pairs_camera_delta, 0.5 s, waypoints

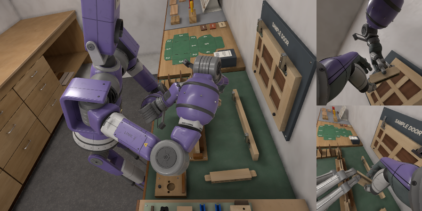R 205 -43 839, -6 66 75, 76 -45 46, 14, tips 15 31 124, 24 61 126, 7 61 125, -10 41 57. L 155 -59 858, 96 -17 21, -5 66 75, 41, tips 15 -18 125, 24 -74 126, 6 -73 125, -10 -42 60. Base. Camera 908, -19 -72 -67

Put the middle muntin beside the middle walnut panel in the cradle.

R: position x=-2 y=-1 z=+1 rotation rx=-2.1 ry=+1.9 rz=+4.7 grip=-14 thumb thumb_x=+2 thumb_y=+23 thumb_z=-9 index index_x=-2 index_y=-12 index_z=-4 middle middle_x=-1 middle_y=-10 middle_z=-4 ring ring_x=+0 ring_y=+1 ring_z=-1 | L: position x=-16 y=-56 z=+48 rotation rx=-1.2 ry=-4.2 rz=-6.3 grip=-1 thumb thumb_x=+0 thumb_y=-1 thumb_z=+0 index index_x=+0 index_y=+0 index_z=-1 middle middle_x=+0 middle_y=-1 middle_z=+0 ring ring_x=+0 ring_y=+1 ring_z=+5 | base forward=+0 left=+0 turn_left=+0.0
